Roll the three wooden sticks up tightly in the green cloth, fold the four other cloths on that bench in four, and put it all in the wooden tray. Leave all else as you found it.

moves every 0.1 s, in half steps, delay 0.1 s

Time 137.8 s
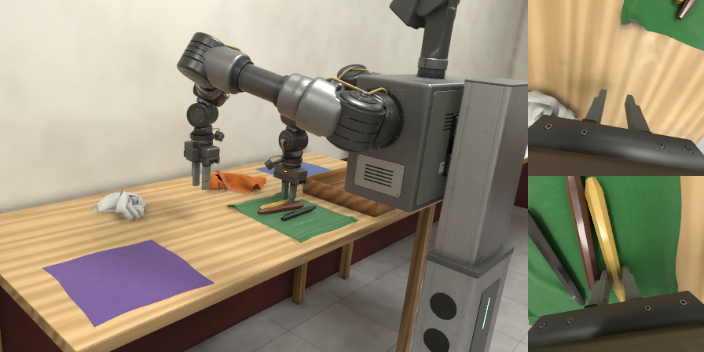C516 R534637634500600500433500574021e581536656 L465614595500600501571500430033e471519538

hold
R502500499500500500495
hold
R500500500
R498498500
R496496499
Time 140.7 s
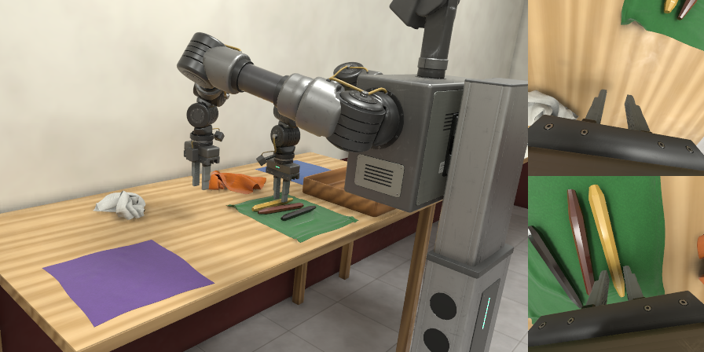C516 R527632633500600500432500573030e577533652 L465614595500600501571500430033e471519538

R496488474500500500525
R495494470
R496496472500500500514
R498498475
R498498481500500500504
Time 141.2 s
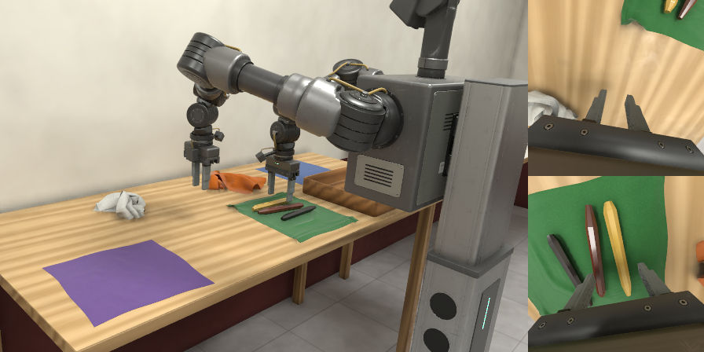C516 R526629627500600500432500573078e575531649 L465614595500600501571500430033e471519538

R499498487
R498498491
hold
hold
hold
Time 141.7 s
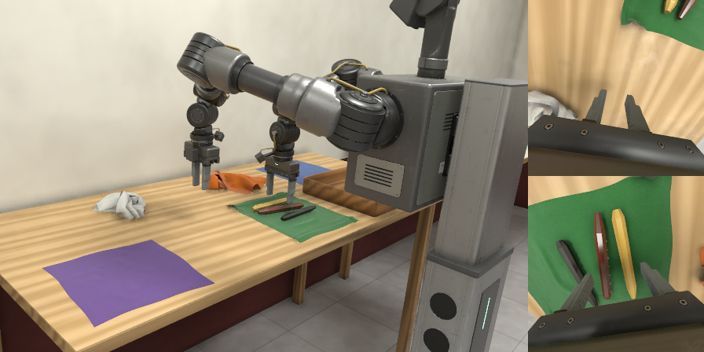C516 R526629624500600500432500573082e574531648 L465614595500600501571500430033e471519538

R502504500
R502508500
R500514500
R500518500
R500522498
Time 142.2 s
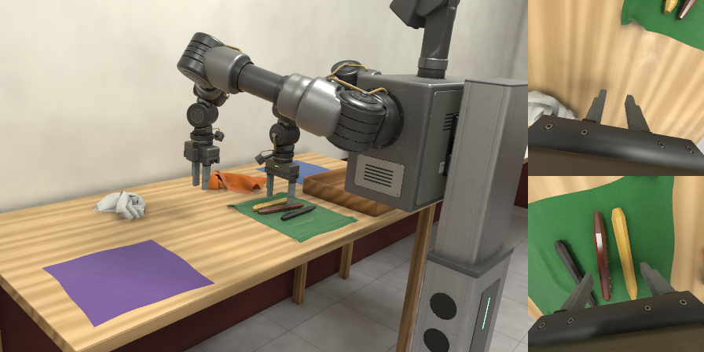C516 R526631624500600500432500573082e574532648 L465614595500600501571500430033e471519538

R500524500
R500522500
R502518500
R502510499
R500506500
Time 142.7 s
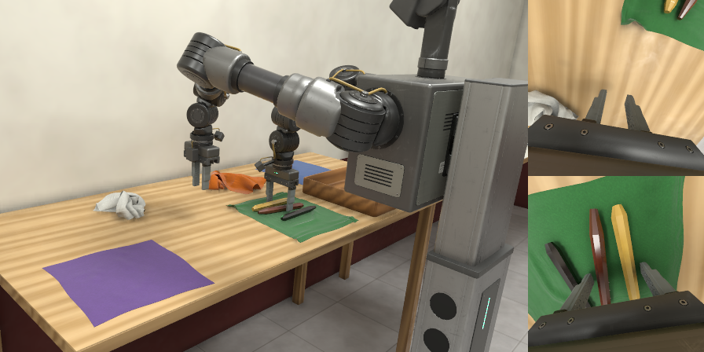C516 R526636624500600500432500573082e574536648 L465614595500600501571500430033e471519538

hold
hold
hold
R500500500500500500495
hold
R500500500500500500495
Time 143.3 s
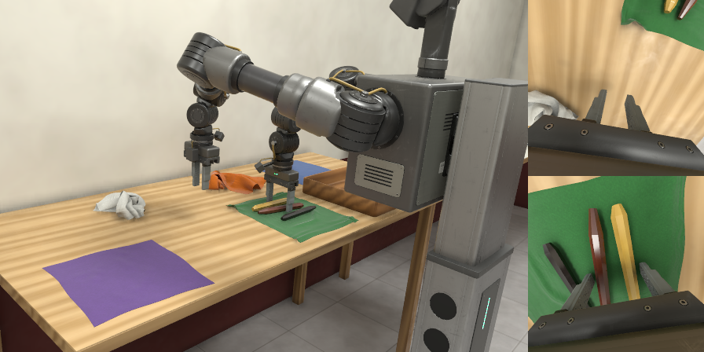C516 R526637624500600500432500573077e574537648 L465614595500600501571500430033e471519538

R500500500500500500496
R500500500500500500495
R500500500500500500495
R498500501500500500495
R497498503500500500495
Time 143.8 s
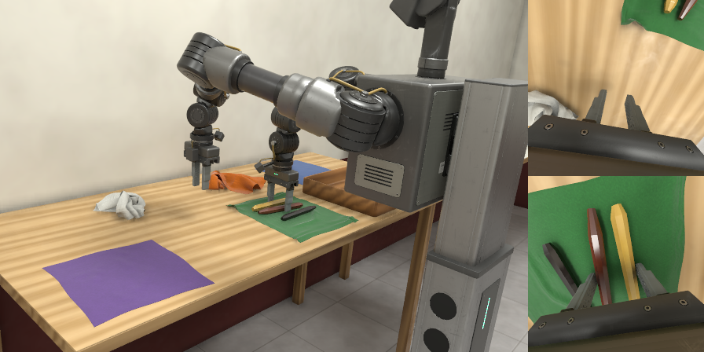C516 R526637624500600500432500573065e574537648 L465614595500600501571500430033e471519538

R497498503500500500495
R498500501500500502495
R498500501500500502495
R500500502500500500495
R500500502500500500495
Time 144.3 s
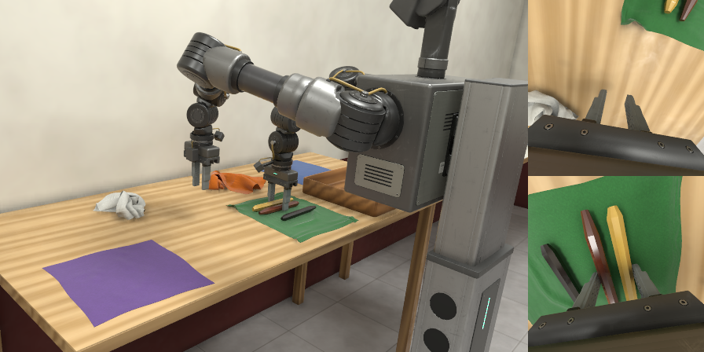C516 R525637625500600500432500573053e574537648 L465614595500600501571500430033e471519538

R500500500500500500495
R500500500500500500495
R500500500500500500495
R500500500500500500495
R500500500500500500494
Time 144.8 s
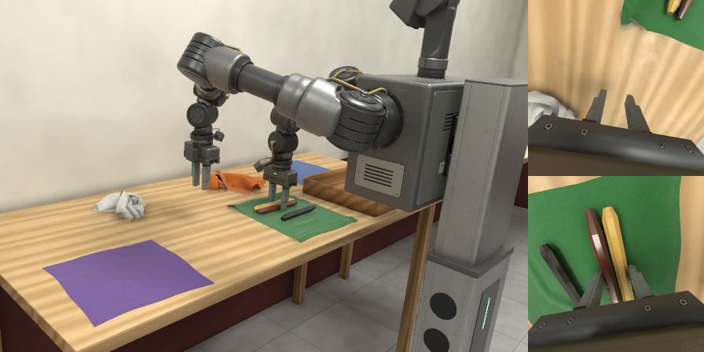C516 R525637625500600500432500573041e574537648 L465614595500600501571500430033e471519538

hold
hold
hold
R500498500500500500507
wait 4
R500500500500500500510
R500500500500500500509
hold
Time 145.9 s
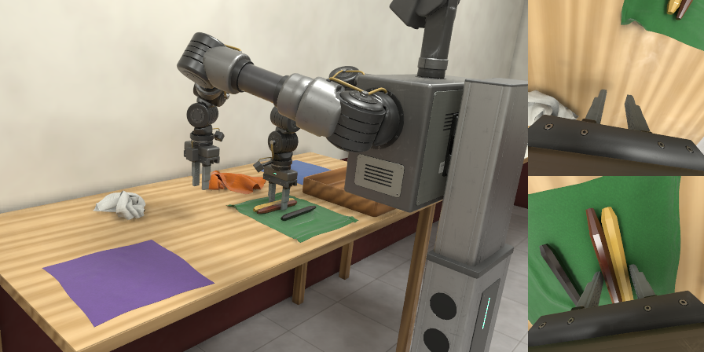C516 R525637625500600500432500573051e574537648 L465614595500600501571500430033e471519538

hold
R502496499
R502492499
R502482500
R502470500e504470501
R507464496500500500495
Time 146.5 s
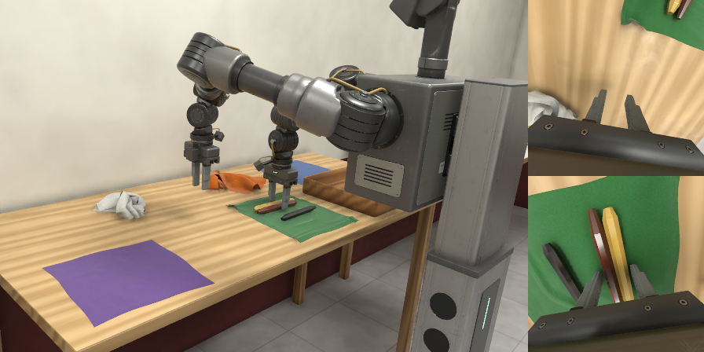C516 R525634625500600500432500573050e574534648 L465614595500600501571500430033e471519538

R518466486500498500500
R528476476500496500500
R536488472500496500495
R541496467500494500500
R542498465500494498497
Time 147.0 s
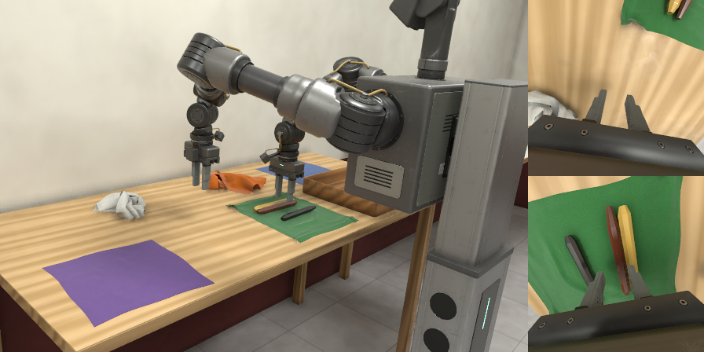C516 R531628620499600500430499571040e577529650 L465614595500600501571500430033e471519538

R542500465500494498495
R542502465500494500496
R534510471
R523526483498498500500
R510536492 L500500500
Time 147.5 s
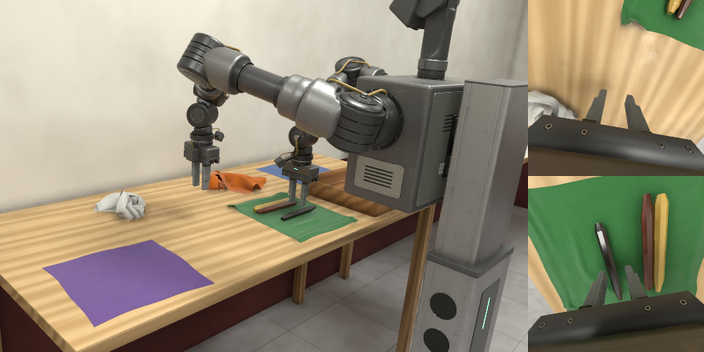C516 R540629613499600501427499568033e577530651 L465614595500600501571500430033e471519538

R503534497
R500524498
R502516499
R502508500
hold
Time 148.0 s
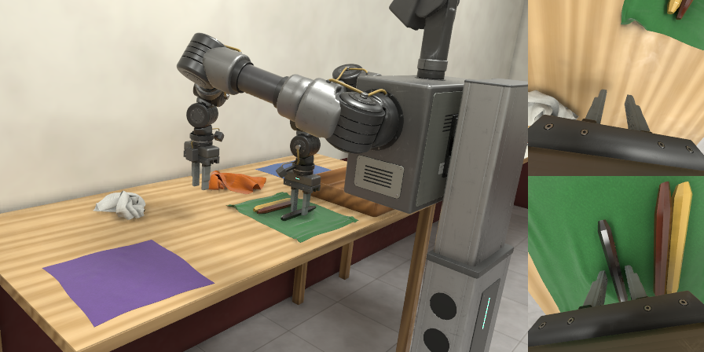C516 R542636611500600500427500568033e577535651 L465614595500600501571500430033e471519538

hold
R498500500500500500495
hold
R500500500500500500495
R502500500500500500495
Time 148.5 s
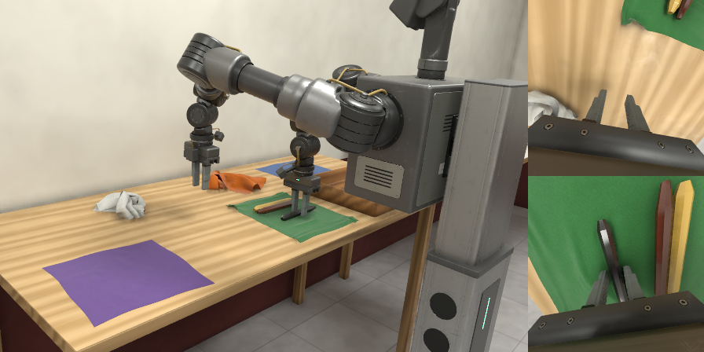C516 R542636612500600500427500568027e576536651 L465614595500600501571500430033e471519538

hold
R500500500500500500495
hold
R500500498500500500495
hold
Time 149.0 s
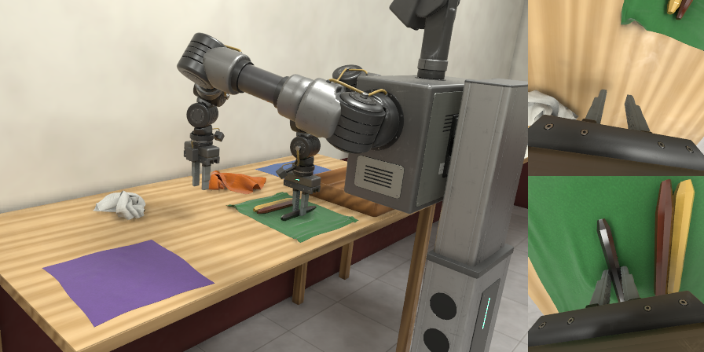C516 R542636612500600500427500568019e576536651 L465614595500600501571500430033e471519538

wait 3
R500498500
R500494500
R500488502
R498476501
R495466503
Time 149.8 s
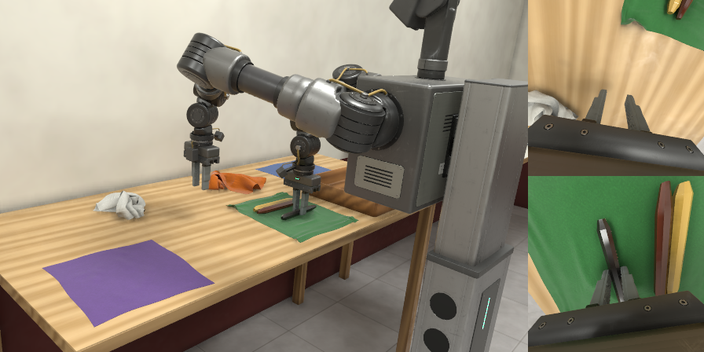C516 R542635612500600500427500568019e577535651 L465614595500600501571500430033e471519538

R490460508
R482464514500502500500
R470476522500504500500
R462490528500506500500
R457496531500506500500
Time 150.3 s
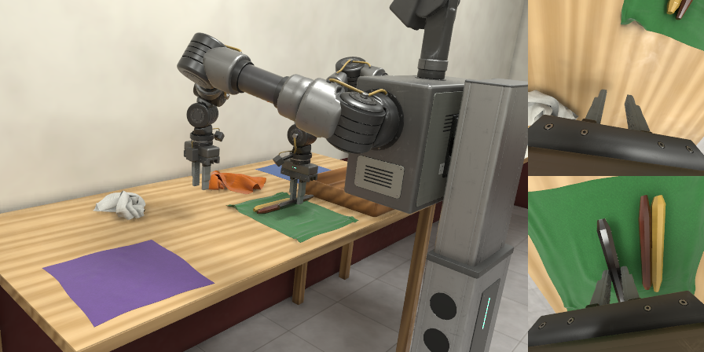C516 R538627614500600500427500569019e577529651 L465614595500600501571500430033e471519538

R457498531502506500500
R460498529502504500500
R465498526500504500500
R472502522500504502500
R480508516
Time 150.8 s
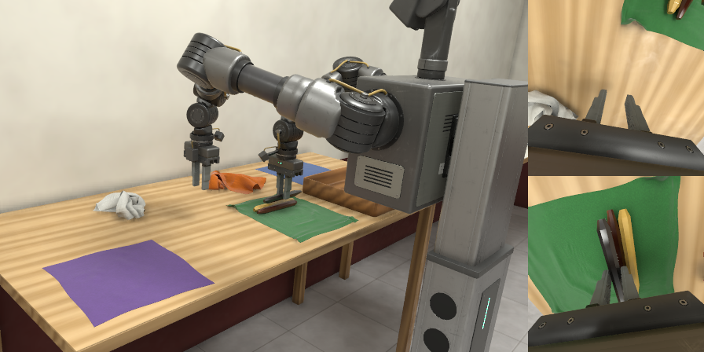C516 R528627622500600500431500572019e575529648 L465614595500600501571500430033e471519538

R487510509
R493506504
R496504501
R498504500
R500508500
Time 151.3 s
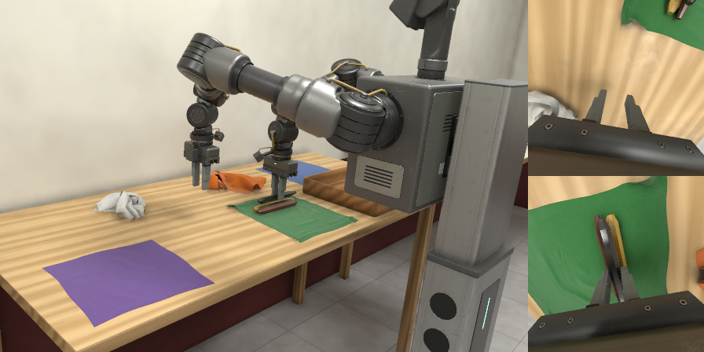C516 R524629624500600500431500573019e574531647 L465614595500600501571500430033e471519538

R502510500
R502510500
R500508498
R500506498
R500504498
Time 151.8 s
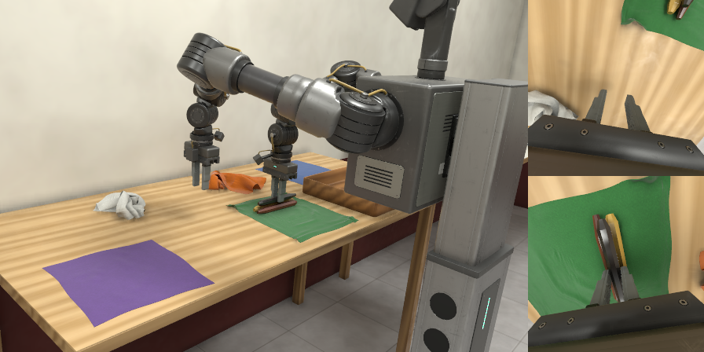C516 R524631624500600500431500573019e574533647 L465614595500600501571500430033e471519538

hold
hold
hold
R500500500500502500510
hold
hold
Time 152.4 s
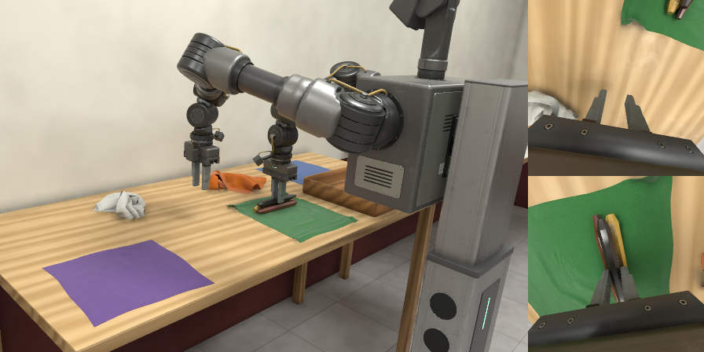C516 R524631624500600500432500573019e574533647 L465614595500600501571500430033e471519538

hold
R502496500 L502500500
R501490502 L503500503500504500500
R501476504 L506502508500512500500
R502462507500500500503 L511504513500520500500
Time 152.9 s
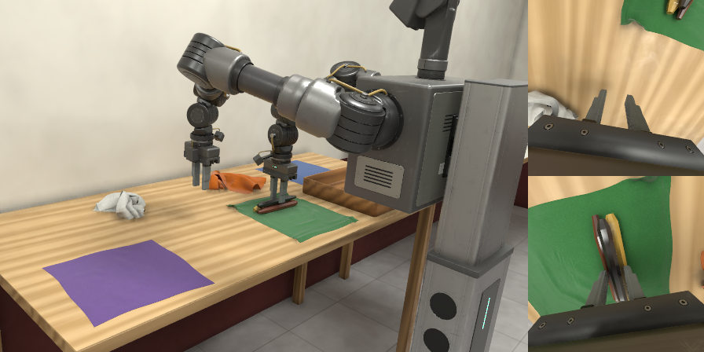C516 R524631624500600500432500573029e574533648 L465614595500600501570500429033e472519538

R503460513500508500500 L514506518500528500500
R504468526500522500500 L517508523500534502500
R504480534500534498500 L519510523500536502500
R501490537500538500500 L519510525500536500500
R502498535500540500500 L517508525500536500500
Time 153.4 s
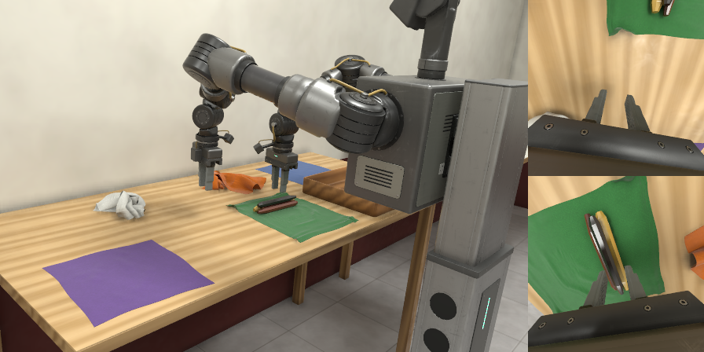C516 R525623629500600500442500582032e577528650 L469616599500600500551501414033e474519543

R502500535500540500500 L517508525500536500500e513510524
R502500533500538500500 L519508523500536500500e513512524
R502500533500538500500 L519508523500536500500
R504500534500538500500 L519508523500536500500
R504500536500538500500 L519508525500536500500
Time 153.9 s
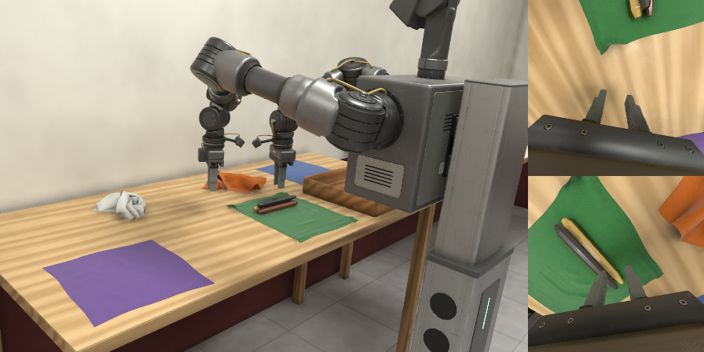C516 R525622638500600500473500596032e580530653 L473618606500600500521500402033e478521549

R502500535500538500500 L519508525500536500500e513516522
R502500535500540500500 L519510523500538500500
R502500535500538500503 L519510523500538500500
R502500533500538500500 L519508523500536500500
R504500534500538500500 L519508525500536500500
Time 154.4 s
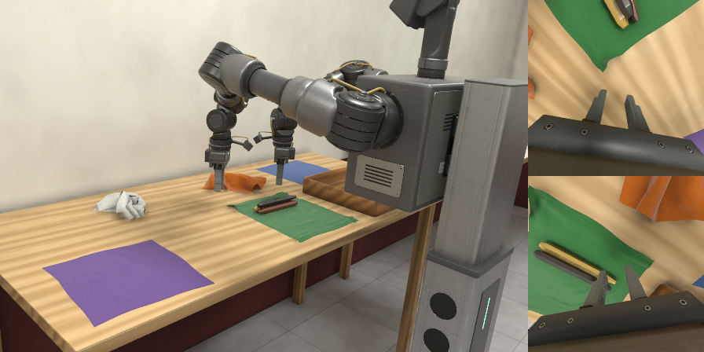C516 R526622648500600500510500599032e583532657 L478621612500600500485500401033e484524557

R502500533502538500500e505496503 L519508525502536500500e517514523
R502500533502538500500e502490500 L519510523502536500500e516516520
R501502531500538500500e502492500 L518512521500536500500e518514521
R504510528500540500500 L518514521500536500500e520514521
R504518524500540500500 L518520521500536500500e516520518
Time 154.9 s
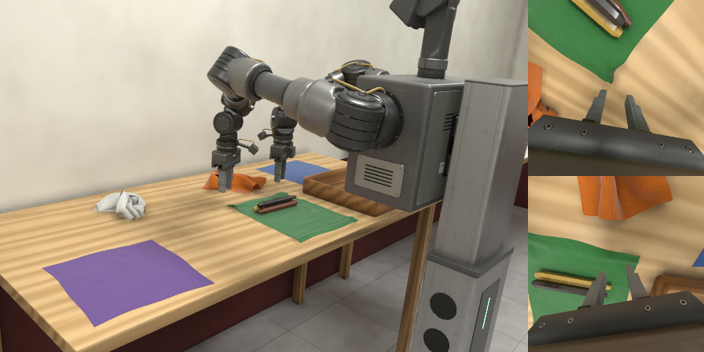C516 R526623655500600500539500592035e584531657 L482623618500600500458500409033e487526561

R504524519500536500500 L516524518500534500500e513524515
R503524515500534500500 L515524514500534500500
R503524511500530500500 L512520511500528500500
R504520509500524500500 L510516509500524500500
R502514507500518500500 L508512508502516500500e505512505
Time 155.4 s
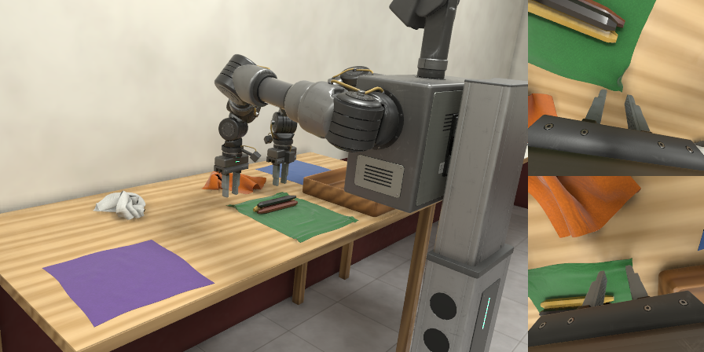C516 R527628660500600500566500575035e584537658 L486628622500600500433500425033e491531566

R501508504500512500500 L505508505502510500500e501512502
R500504500 L501504502500506500500e501512502
R498500500502502500500 Le498508500
hold
hold
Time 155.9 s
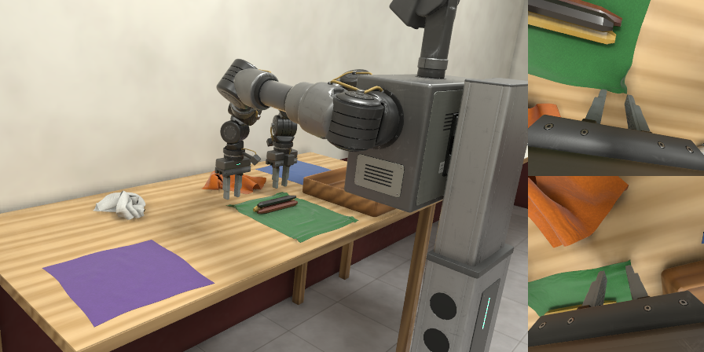C516 R528631661500600500573500568035e584539658 L488631623500600500427500432033e492534567

hold
R502502500 L500502498
R502506500 L500506498
R502510500 L500510500
R501514502 L500514500
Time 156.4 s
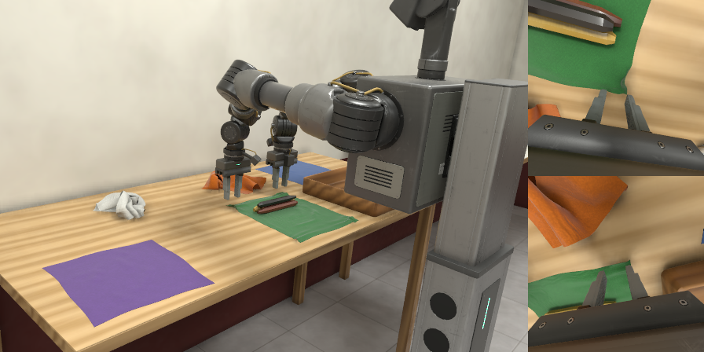C516 R528631661500600500573500568035e584539658 L488631623500600500427500432033e492534567

R501518502 L502518500
R501520502 L502520500
R503520503 L500520500
R503520503 L500520498
R503516503 L500516500
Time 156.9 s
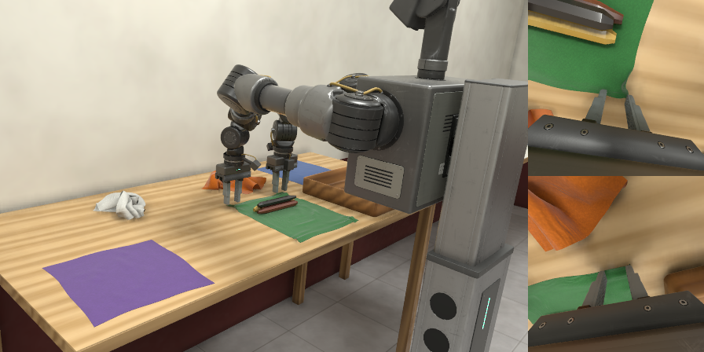C516 R528635662500600500573500568035e584542658 L488635623500600500427500432033e493537567

R501512502 L500512500
R500508502
R500506500500500500497 L502504499
R500506500500500500509
L500504500
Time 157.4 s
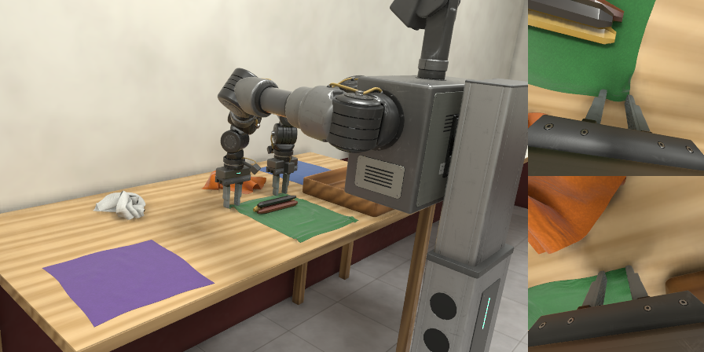C516 R528638662500600500573500568035e584544658 L488638623500600500427500432033e493539568

hold
R500506500500500500495 L500504500500500500495
hold
hold
hold
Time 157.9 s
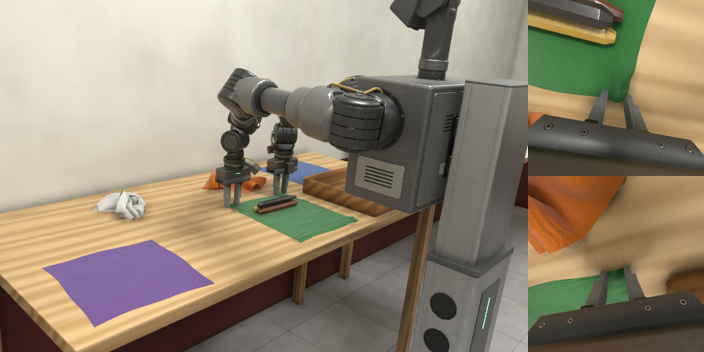C516 R528638662500600500573500568029e584544658 L488638623500600500427500432029e493539568

R500506500500500500495 L500504500500500500495
L501504502
R499506498500500500495 L501504502500500500495
L503504503
R497506497499500498494 L503504503498500500494
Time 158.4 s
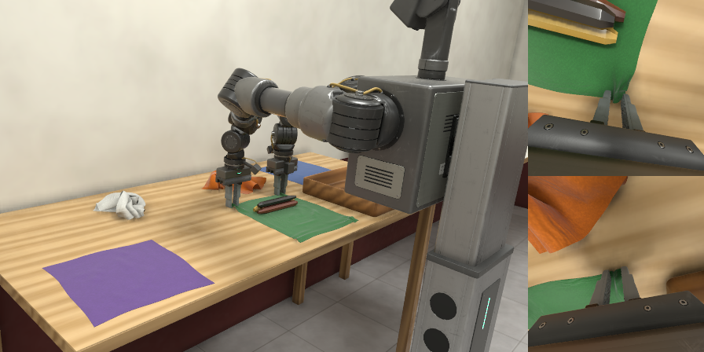C516 R528638662499600500573500568019e584544658 L488638623500600501427500432019e493539568

R497506497 L503504503
R497506497500500500496 L501504502500500500496
R497506495 L503504503
R497506495500500500497 L503504503500500500497
L503504505
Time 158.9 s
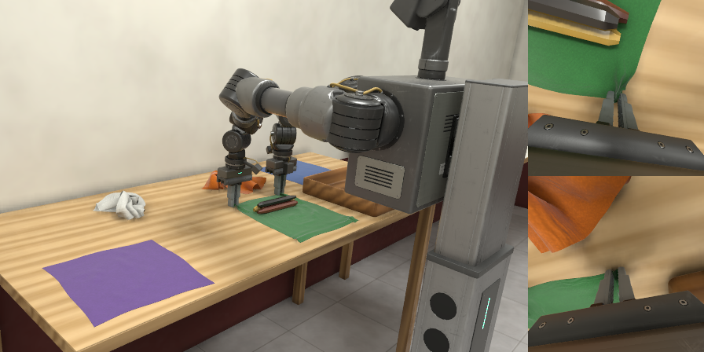C516 R527638661500600500573500568005e583544658 L489638624500600500427500432004e494539568

R499506498500500500495 L501504502500500500495
R497506497 L501504502
R497506497 L503504503
R497506495 L503504505
hold
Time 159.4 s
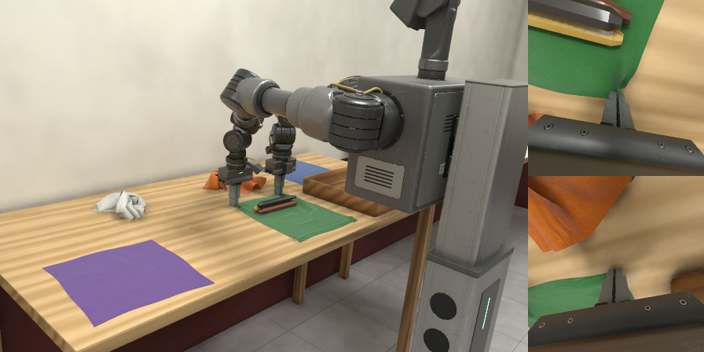C516 R527638661500600501573500568002e583544657 L489638625500600500427500432002e494540569

R499506498
hold
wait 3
R500502500 L500502500
R502498499 L500498500
R504488499 L500488498
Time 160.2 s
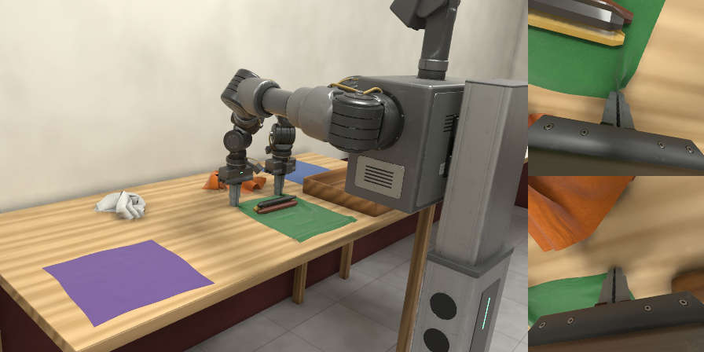C516 R527638660500600500573500568002e583544657 L490638625500600500427500432002e494540569

R504478499 L501478494
R505470497 L503470495
R506466493 L504466493
R506464493 L506466493
R508466492 L508468492
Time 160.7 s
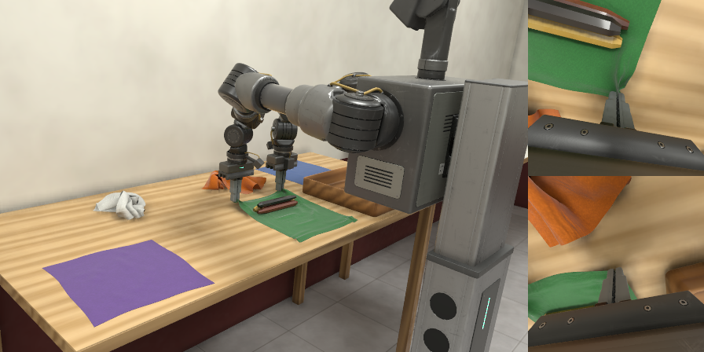C516 R528632660500600500573500568002e585541659 L490632624500600501427500432002e493535567

R511468490502500500500e511462507 L511470490502500500500
R512470486503500503500e513460507 L512472486503500503500
R514472483505500505500e518464511 L512472484505500505500
R515474481506500508500 L514474483507500506500
R516476483508500508500 L514476483508500508500
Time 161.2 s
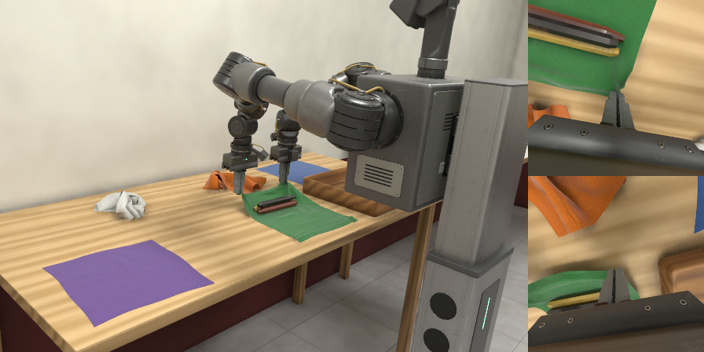C516 R531624656497600503573500568002e590531662 L493624621497600503427500432002e488527562

R517478481508500508500 L516478483508500508500
R519480482507500506500 L517482480508500508500
R519484480507500506500 L519484480509500506500
R522488479509500506500 L520488478507500506500
R520490476508500508500 L522490479506500508500
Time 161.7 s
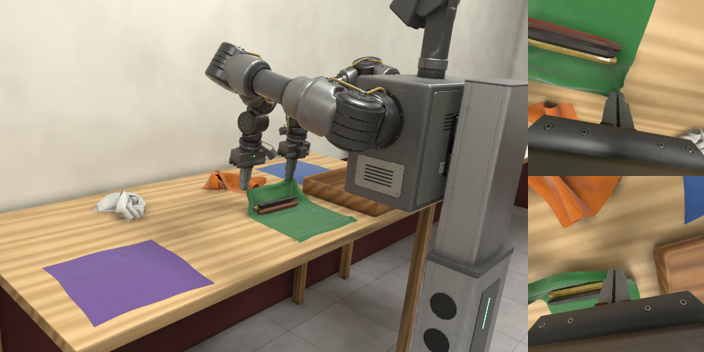C516 R535619652491599510573500568002e594528664 L497620617491599510427500432002e485523558

R522492477508500508500 L520492476508500508500
R522494477508500508500 L520494476508500508500
R523498475508500508500 L520498476509500506500e498488493
R521500474508500508500 L522500479508500508500
R522504477509500506500e495486495 L522504479508500508500
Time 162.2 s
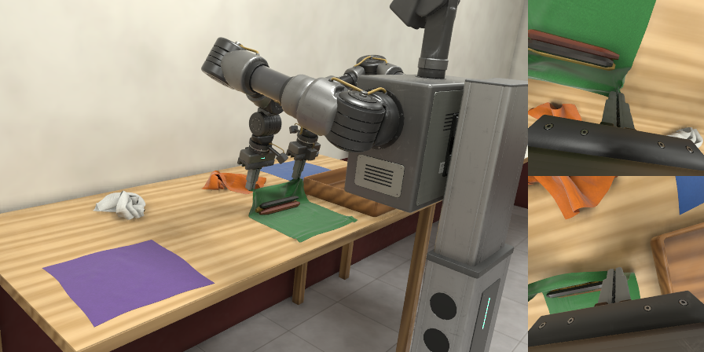C516 R541617645483597518573500568002e597526666 L503618610484597518427500432002e483519555

R522508479509500506500e488476489 L522506477508500508500
R520510478508500508500e486484488 L520510476508500508500
R520512476510500509500 L520512478510500509500
R520516478510500509500 L519516482510500509500
R519520482512500511500 L516518483512500511500
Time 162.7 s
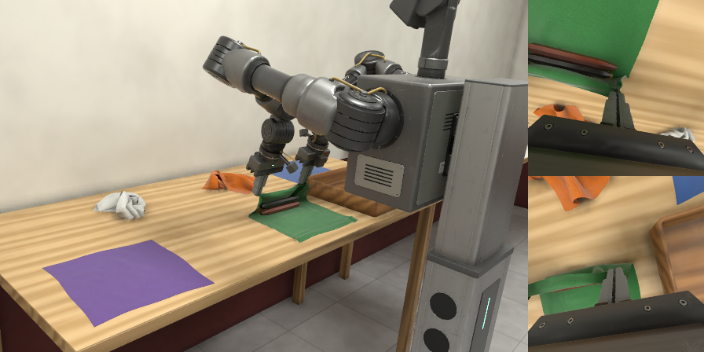C516 R545619640477594525573500568002e595524664 L507620605477594525427500432002e484520557

R514522485514500512500 L512522484513500514500
R512524486515500514500e458508471 L512524486515500514500
R509526490515500514500e446504458 L509526490515500516500
R506528493517500514500e443512455 L508526494515500516500
R505528497518500513500e445522456 L503524497515500516500
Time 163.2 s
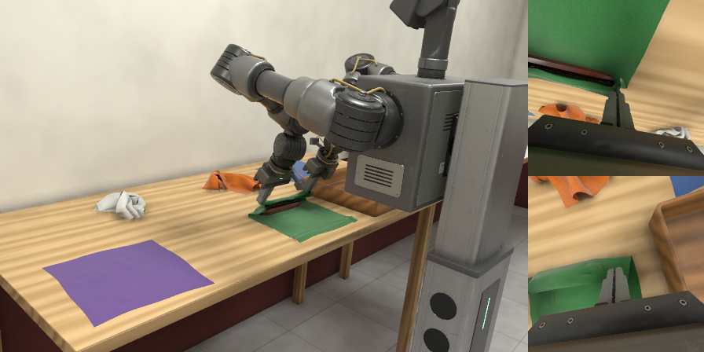C516 R549626637466587537573500568002e583528656 L511626602466586537427500432002e491527565

R502526500515500514500e446522452 L500522500515500514500
R498520501512500511500e452516453 L498518501512500511500
R498514501510500509500e459512457 L498512501510500509500
R498508501507500506500e471510468 L498508501507500506500
L500506502505500503500
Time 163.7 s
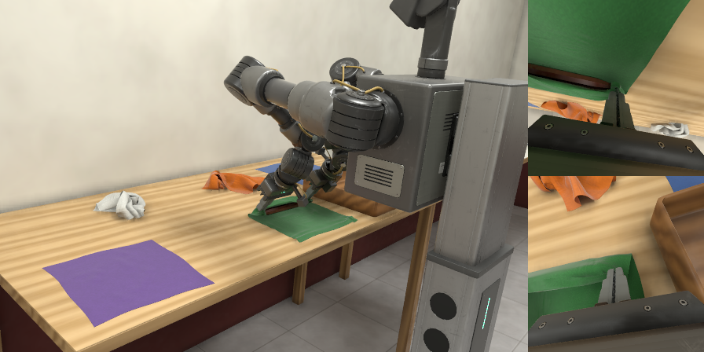C516 R549631637458579545573500568002e573531647 L511630602458579545427500432002e497532570

R500502500501500502500
hold
hold
hold
R500500500500500500518 L500500498500500500518
